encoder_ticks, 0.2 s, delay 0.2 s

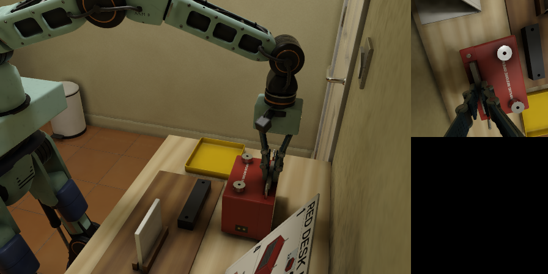R joints 0 65 16 49 -15 68 -78, 700 76 146, 0 0 -100, -100 -1 0, 9. Torso joints 427. Base. Camera 745 -616 660, -24 81 -53, 96 29 0
2047,2782,2226,2608,1874,2818,1164,9,427,0,0,2048

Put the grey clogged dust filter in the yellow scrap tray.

2047,2776,2226,2609,1875,2823,1164,0,427,0,0,2048
